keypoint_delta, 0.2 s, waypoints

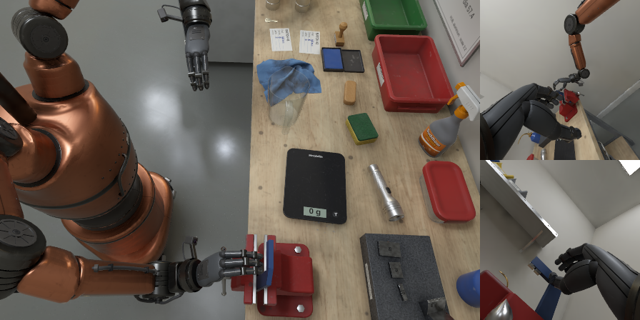R 28 637 135, 99 16 5, 16 -99 1, 17, tips 14 31 101, 17 63 105, 4 59 104, -10 65 102. L -101 550 533, 5 93 -37, -5 38 93, 59, tips 13 -4 105, 17 -75 105, 4 -75 105, -10 -76 102. Camera 822, 0 87 50, 100 0 0

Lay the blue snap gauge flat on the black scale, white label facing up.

R509498499498516501503492499t499488503i500498500m500501501r500495500 L500500500500502504500499496t500500500i500499501m500499500r500499500
